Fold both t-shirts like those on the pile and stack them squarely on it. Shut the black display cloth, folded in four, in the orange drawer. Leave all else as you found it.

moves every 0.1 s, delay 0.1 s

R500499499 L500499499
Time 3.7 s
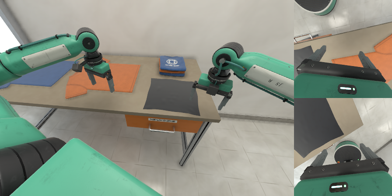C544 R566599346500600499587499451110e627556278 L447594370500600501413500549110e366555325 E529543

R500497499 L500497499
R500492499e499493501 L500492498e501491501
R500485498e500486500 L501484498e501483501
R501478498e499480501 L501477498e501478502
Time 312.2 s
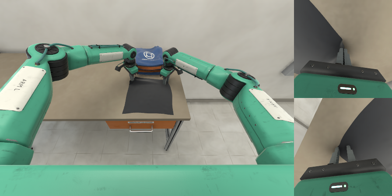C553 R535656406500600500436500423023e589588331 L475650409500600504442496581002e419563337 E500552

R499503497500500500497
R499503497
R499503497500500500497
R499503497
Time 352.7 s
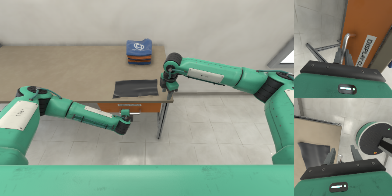C553 R529638363500600500534500406051e613580323 L468685362500567575500425567012e392595321 E500552

L500499493
L500499492
L500499492
L500499492
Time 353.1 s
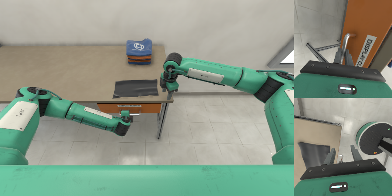C553 R529638362500600500534500406051e613580323 L468685360500567575500425567012e391596320 E500552

L500499492
L500499492
L500499492
L500499492
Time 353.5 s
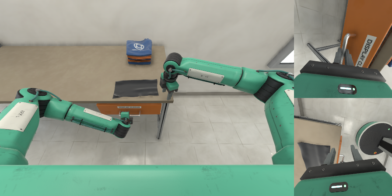C553 R529638362500600500534500406051e613580323 L468685357500567575500425567012e391597319 E500552

L500499493
L500499493
L500499494
hold
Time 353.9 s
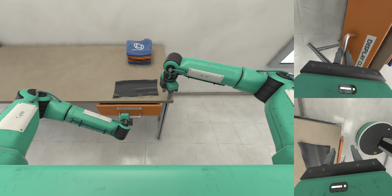C553 R529638362500600500534500406051e613580323 L468685355500567575500425567012e391597319 E500552

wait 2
L500499497
L500499496
L500499494
L500499491
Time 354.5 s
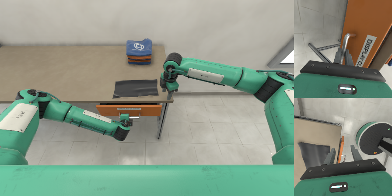C553 R529638363500600500534500406051e613580323 L468685354500567575500425567012e390598319 E500552

L500499488
L500499486
L500499484
L500499482
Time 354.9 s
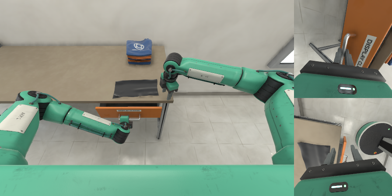C553 R529638362500600500534500406051e613580323 L468685350500566575500425566012e390599318 E500552

L500499482
L500499482
L500499482
L500499481
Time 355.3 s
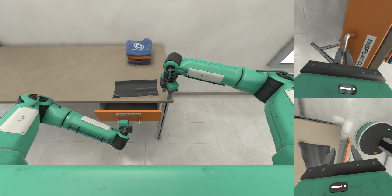C553 R529638362500600500534500406051e613580323 L468685344500566575500425566012e389602316 E500552

L500499481
L500499482
L500499482
L500499482
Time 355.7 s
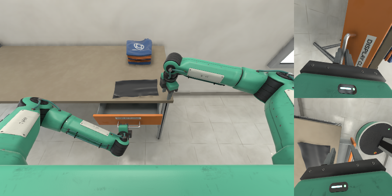C553 R529638363500600500534500406051e613580323 L468685336500566575500425566012e389605314 E500552

L500499482
L500499482
L500499481
L500499482
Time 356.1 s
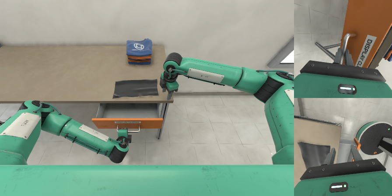C553 R529638363500600500534500406051e613580323 L468685329500566575500425566012e389608312 E500552

L500499482
L500499482
L500499482
L500499482
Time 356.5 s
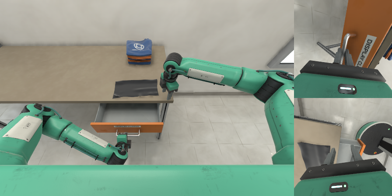C553 R529638363500600500534500406051e613580323 L468685322500566575500425566012e389611310 E500552

L500499484
L500499488
L500499491
L500499493
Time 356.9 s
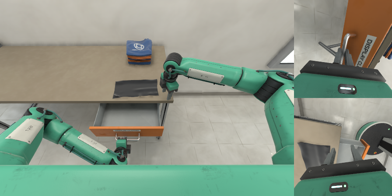C552 R529638363500600500534500406051e613580323 L468685316500566575500425566012e389614308 E500552

L500499495
hold
L500499498
hold
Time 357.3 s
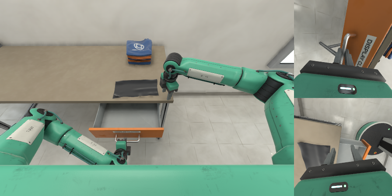C553 R529638363500600500534500406051e613580323 L468685315500566575500425566012e389614308 E500552

hold
L500499497
L500499495
L500499492
L500499492
L500499492
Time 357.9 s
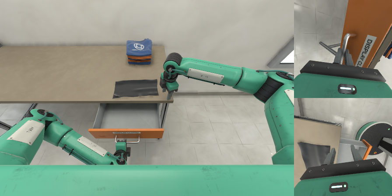C553 R529638363500600500534500406051e613580323 L468685313500566575500425566012e389615307 E500552

L500499492
L500499492
L500499492
L500499493
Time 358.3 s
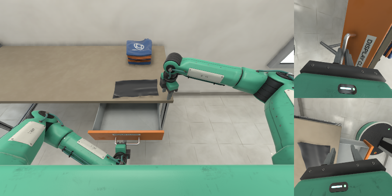C553 R529638363500600500534500406051e613580323 L468685310500566575500425566012e390616306 E500552

L500499492
L500499492
L500499492
L500499492
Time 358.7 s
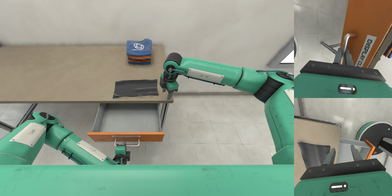C553 R529638363500600500534500406051e613580323 L468685308500566575500425566012e390618305 E500552

L500499492
L500499492
L500499493
L500499493
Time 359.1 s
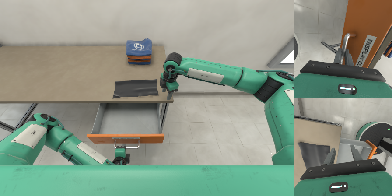C552 R529638363500600500534500406051e613580323 L468685306500566575500425566012e390619304 E500552

L500499492
L500499492
L500499492
L500499492
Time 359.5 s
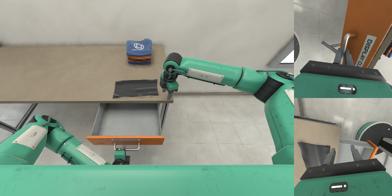C552 R529638363500600500534500406051e613580323 L468685303500566575500425566012e390620303 E500552

L500499492
L500499493
L500499493
L500499492
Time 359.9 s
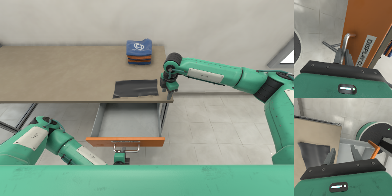C552 R529638363500600500534500406051e613580323 L468685300500566575500425566012e391622302 E500552

L500499491
L500499492
L500499493
L500499493
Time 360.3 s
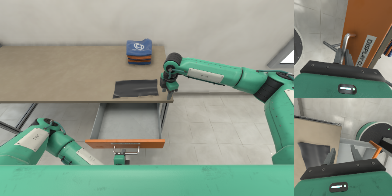C552 R529638363500600500534500406051e613580323 L468685298500566575500425566012e391623301 E500552

L500499492
L500499492
L500499492
L500499492
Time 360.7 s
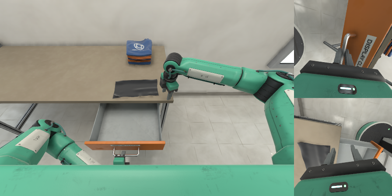C552 R529638363500600500534500406051e613580323 L468685295500566575500425566012e392625300 E500552

L500499492
L500499492
L500499493
L500499492
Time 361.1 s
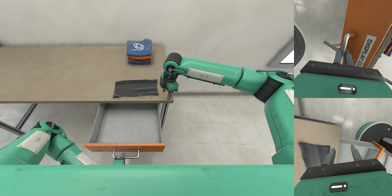C552 R529638363500600500534500406051e613580323 L468685293500566575500425566012e392626299 E500552

L501499492
L501499492
L501499492
L501499492
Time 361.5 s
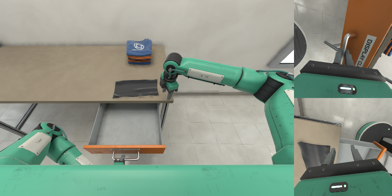C552 R529638363500600500534500406051e613580323 L468685290500566575500425566012e393627298 E500552

L501499492
L501499493
L501499493
hold
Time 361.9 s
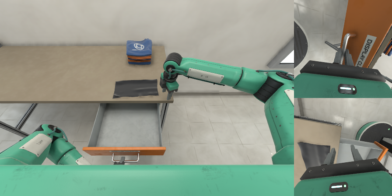C552 R529638363500600500534500406051e613580323 L468685288500566575500425566012e393629296 E500552

hold
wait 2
L501499496
L501499494
L501499492
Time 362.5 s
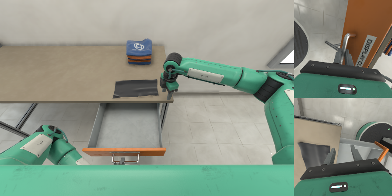C552 R529638363500600500534500406051e613580323 L468685287500566575500425566012e393629296 E500552

L501499492
L501499493
L501499493
L501499492
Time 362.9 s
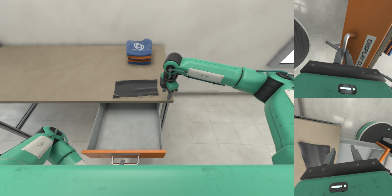C552 R529638363500600500534500406051e613580323 L468685284500566575500425566012e394631295 E500552

L501499492
L501499492
L501499493
L501499492
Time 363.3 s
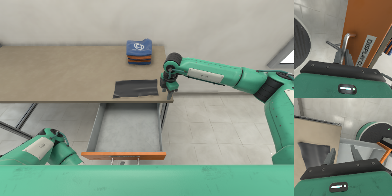C552 R529638363500600500534500406051e613580323 L468685282500566575500425566012e394632293 E500552

L501499492
L501499492
L501499493
L501499493
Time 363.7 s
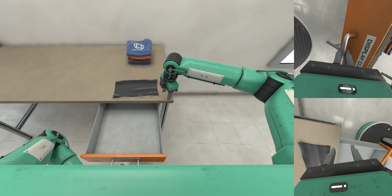C552 R529638363500600500534500406051e613580323 L468685279500566575500425566012e395633292 E500552

L501499492
hold
L501499496
hold
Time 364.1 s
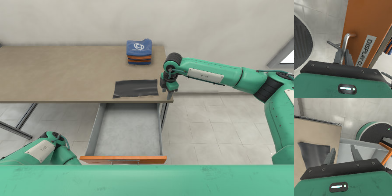C552 R529638363500600500534500406051e613580323 L468685277500566575500425566012e395635291 E500552

hold
L501499498500501500510
L501499498500501500508
hold
L500499500
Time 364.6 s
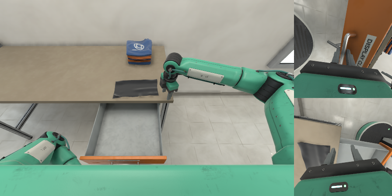C552 R529638363500600500534500406051e613580323 L468685277500566575500425566020e395635291 E500552

L500499500500500500508
hold
hold
hold
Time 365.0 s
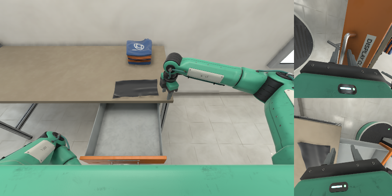C552 R529638363500600500534500406051e613580323 L468685277500567575500425567028e395635291 E500552

L500500499500500500508
hold
hold
L500498498499500500500
L500495496e494500495
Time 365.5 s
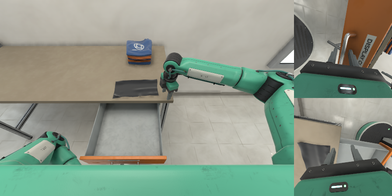C552 R529638363500600500534500406051e613580323 L468685277500567575500425567036e395635291 E500552

L500493494498500500500e492501491
L499492493497500500500e491501490
L500491492497500500500e491501491
L500490492497500500500e492502490
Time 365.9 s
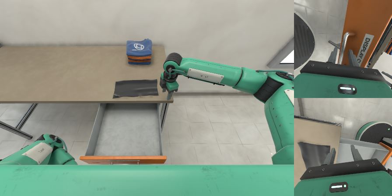C552 R529638363500600500534500406051e613580323 L468683275500569572500428569036e393635288 E500552

L500491493497500500500e493502490
L500493494e493502490
L500496495499501500500e495501493
hold
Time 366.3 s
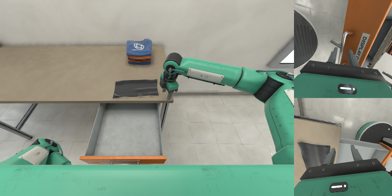C552 R529638363500600500534500406051e613580323 L468679272500572569500431572036e390636283 E500552

L500499499500500500500
hold
hold
L500499499
R500500499e499498500 L500496499e499495501
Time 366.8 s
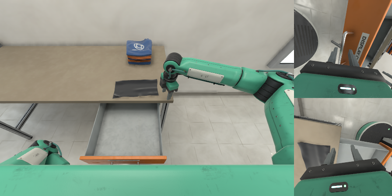C552 R529638363500600500534500406051e613580323 L468679272500572569500431572036e389636282 E500552

Re499496500 L500492499e499491501
Re498495499 L500489499e499487501
Re498494499 L500487499e499485501
Re498492499 L500484500e499483501
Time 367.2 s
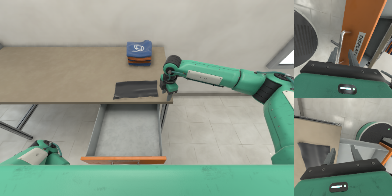C552 R529642363500600500534500406051e613582323 L468679272500572569500431572036e389637282 E500552

Re498491499 L500481500e499481501
R500500499e497490499 L500479499e499479501
Re497489499 L500479499e499478500
Re497489499 L500479499e499478500
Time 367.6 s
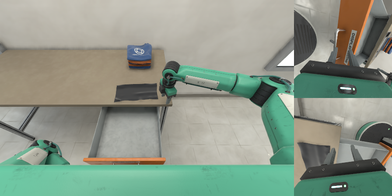C552 R529650363500600500534500406051e612586323 L468679272500572569500431572036e389637282 E500552

Re497489498 L500478499e499478501
Re497489498 L500479499e500478501
R500499500e497489499 L500480499e500479501
Re497490499 L500482499e499481501
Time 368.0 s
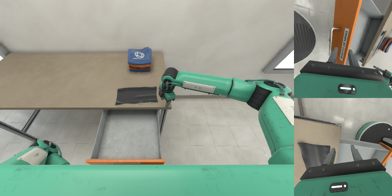C552 R529659363500600500534500406051e611590322 L468679272500572569500431572036e389637282 E500552

Re497492499 L500484499e499483501
R500498499e498493499 L500487499e499486501
Re498495499 L500490499e499490501
L500493499e499494501
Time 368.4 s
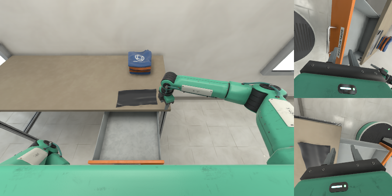C552 R529665363500600500534500406051e610593321 L468679272500572569500431572036e389637282 E500552

hold
hold
hold
R500498499500499500500 L500499502e496498498
L500499505500500500503e493497496
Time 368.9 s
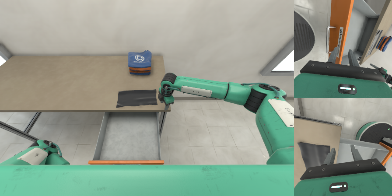C552 R529666363500600500534500406051e610593321 L468679272500572569500431572036e389636282 E500552

R499499499500498500500 L499499507500501501500e491496496
R499499499500497500500 L499499509e490495496
R499499500500496500500 L499499512499501501500e487494494
R498499500500495500500 L498499516499502501500e485493492
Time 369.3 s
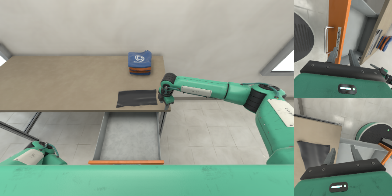C552 R529666363500600500537500407051e610593321 L468679275500572569502431572039e386635280 E500552

R497499499500494500500 L497498519500502502500e484492493
R497498499501494500497 L496497522500502502500e484491495
R497498500501493500500 L496496525500502502500e486488503
R497499500500493500500 L496496528500503502500
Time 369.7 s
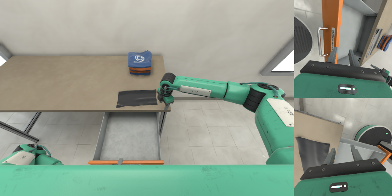C552 R528666363500600500544500410051e609592322 L467678283500573568505432573039e380632277 E500552

R496499500500493500500 L495496529499503502500
R496499500500492500500 L494496530499503502500
R496499500500492500500 L495495530499502503500
R496499500500492500500 L495495531499503503500e493481517
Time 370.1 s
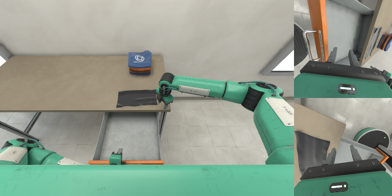C552 R527666363500600500554500416048e608592323 L465677295501574567510433574039e376626282 E500552

R495499501500493500500 L495495530497506503500e490476518
R495499501500493500497 L493495531494508505503e487471518
R494499501500492500497 L492494532491510506500e486467519
R495499500501492500500 L491493533490512506500
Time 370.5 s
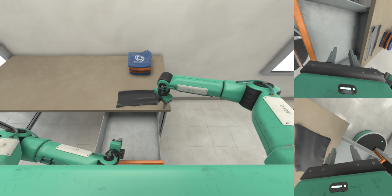C552 R525666364500600500563500422045e606592324 L462675309501577564520438576042e372617289 E500552

R495499500501492500500 L490491534489512506500
R495499501500493500500 L489490534490512506500
R494499501500493500500 L489489534490512506500
R494499501500492500500 L488489536490512506500
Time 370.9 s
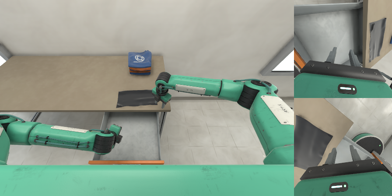C552 R522666365500600500571500430045e604591325 L458672323504586551538452579042e366602295 E500552

R494499501500492500500 L490489535489512505500e498467516
R495499501500493500500 L490490535489512506500e500469517
R494499501500493501500 L491491535490512506500e506474518
R494499501500492501500 L493492534490512506503
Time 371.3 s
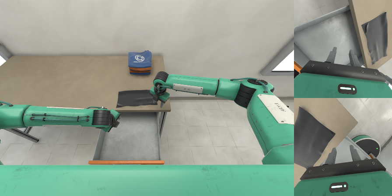C552 R520666365500600500579500438045e601591326 L454668339504593537556467577042e365588301 E500552

R493499501501492500500 L494494533490512506500
R493499501501492500500 L497496532490512505500
R493499502501493500500 L499498533492512504500
R493499502501493500500 L501498533495512502500
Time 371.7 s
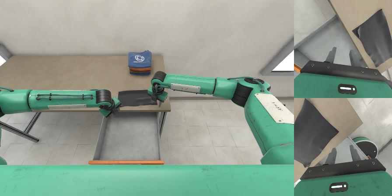C553 R517666366500600501585500448045e599591327 L451666353501597522570483569045e369581308 E500552

R492499502501493500500 L503499534496511501500
R492500503500492500500 L504499535496511501500
R492500503500492500500 L506499535496512501500
R491500503501493500500 L507499536496512501500e526499520
